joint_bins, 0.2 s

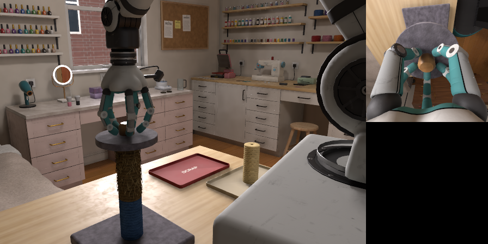R joints 7 22 105 1 53 -120, 558 -40 326, 1 0 -100, -37 93 0, 45, tips 0 -30 146, 29 -10 147, 18 24 146, -18 25 146, -29 -9 146. Torso joints 803. Camera 22 453 519, 58 -78 -25, -80 -60 -1

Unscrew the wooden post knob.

128 128 128 128 128 207 72 128 128 128 128 128 128 128 128 128 128 128 128 128 128 128 128
